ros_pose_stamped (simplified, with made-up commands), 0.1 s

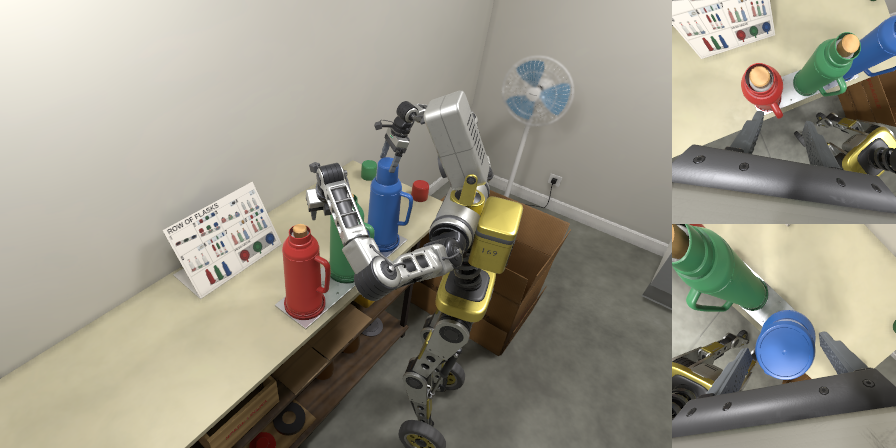R 380 -242 1190, 21 18 -96, 63 -77 0, 94. L 406 243 1279, 26 -32 -91, -77 -64 0, 55. Base. Camera -70 1161 2106, 33 -69 -64, -90 -43 0
right_pose: {position: {x: 0.3803, y: -0.2424, z: 1.1901}, orientation: {x: -0.932, y: -0.333, z: -0.132, w: 0.048}}
right_gripper: {position: 0.0942}
left_pose: {position: {x: 0.4056, y: 0.2435, z: 1.2791}, orientation: {x: 0.885, y: -0.414, z: 0.192, w: 0.092}}
left_gripper: {position: 0.0549}
base: {forward: 0.0000, left: 0.0000, turn_left: 0.000}

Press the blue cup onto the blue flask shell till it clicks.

right_pose: {position: {x: 0.3826, y: -0.2402, z: 1.2141}, orientation: {x: -0.932, y: -0.333, z: -0.131, w: 0.048}}
left_pose: {position: {x: 0.4056, y: 0.2437, z: 1.2792}, orientation: {x: 0.885, y: -0.414, z: 0.192, w: 0.092}}
